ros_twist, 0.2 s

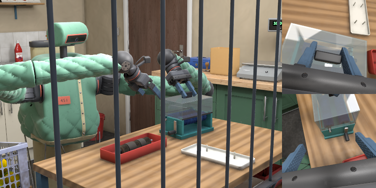R 641 177 196, -11 69 -71, 99 16 -1, 110. L 654 367 177, 70 11 -71, 16 -99 1, 52. Base. Camera 2033 -666 522, -85 49 -20, 50 87 -1

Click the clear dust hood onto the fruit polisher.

right_twist: {linear: {x: 0.000, y: 0.000, z: 0.000}, angular: {x: 0.00, y: 0.00, z: 0.00}}
right_gripper: {position: 0.110}
left_twist: {linear: {x: 0.000, y: 0.001, z: 0.009}, angular: {x: 0.00, y: 0.00, z: 0.00}}
left_gripper: {position: 0.042}
cmd_vel: {linear: {x: 0.000, y: 0.000}, angular: {z: 0.00}}
